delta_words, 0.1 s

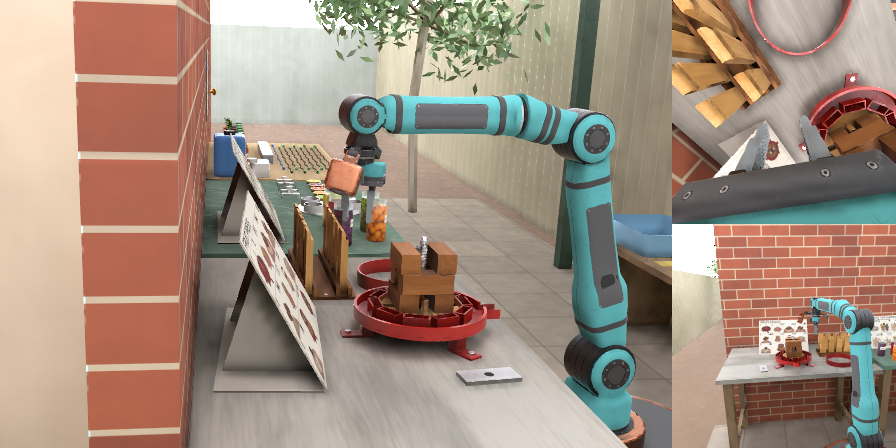R 61 391 1733, 0 100 0, 98 0 -21, 42. Camera 594, 1 23 97, 100 -4 0

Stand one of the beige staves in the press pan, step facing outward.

R left 20 down 18 away 43 ccw 16
